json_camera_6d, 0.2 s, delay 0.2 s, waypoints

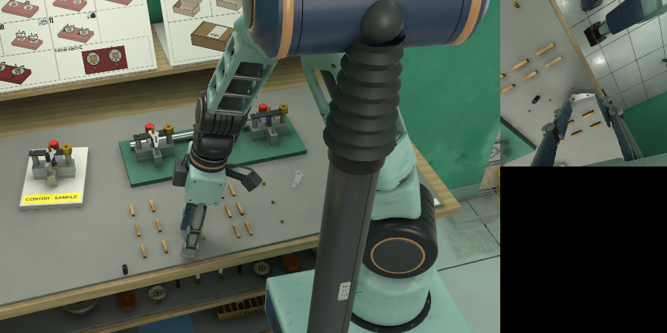R -111 123 1269, -23 74 64, 8 66 -74, 54. Camera 979, 2 -75 -66
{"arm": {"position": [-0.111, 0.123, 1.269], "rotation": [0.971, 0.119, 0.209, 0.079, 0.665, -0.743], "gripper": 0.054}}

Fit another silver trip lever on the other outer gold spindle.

{"arm": {"position": [-0.079, 0.048, 1.288], "rotation": [0.971, 0.122, 0.208, 0.076, 0.664, -0.744], "gripper": 0.049}}
